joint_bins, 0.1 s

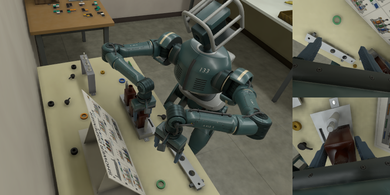R joints 92 31 -90 114 -88 91 17, 378 -76 90, -1 -1 -100, 92 -40 0, 62. L joints 109 33 -96 80 105 -97 47, 522 179 209, 0 0 -100, 0 -100 0, 89. Torso joints 292. Base. Camera 1007 422 995, -57 -44 -69, -67 73 9

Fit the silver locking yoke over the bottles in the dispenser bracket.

128 128 128 128 128 128 128 145 128 128 128 128 128 128 128 153 128 128 128 128
